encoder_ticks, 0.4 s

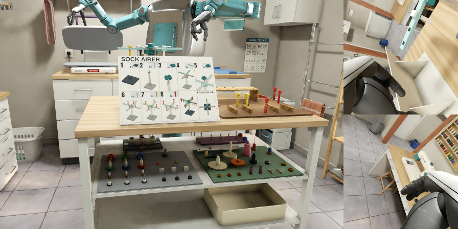R joints 21 68 26 97 70 -99 -3, 389 -552 1312, 0 0 -100, 100 0 0, 96, tips 15 -12 123, 21 106 124, 4 106 125. L joints 104 102 -98 131 68 -56 -5, 379 433 1227, 23 36 -91, -85 53 0, 18, tips 15 -24 124, 15 -70 125, 6 -43 74. Torso joints 498. Base. Camera 1560 1115 1208, -78 -56 -27, -59 81 2
2287,2824,2345,3150,2844,917,2013,96,15,-12,123,21,106,124,4,106,125,3229,3205,928,3538,2825,1412,1994,18,15,-24,124,15,-70,125,6,-43,74,498,0,0,2048

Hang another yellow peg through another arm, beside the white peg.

2287,2823,2344,3150,2844,918,2013,96,15,-12,123,21,106,124,4,106,125,3187,3258,808,3525,2522,1363,2365,18,16,-24,124,15,-69,125,6,-43,74,498,0,0,2048
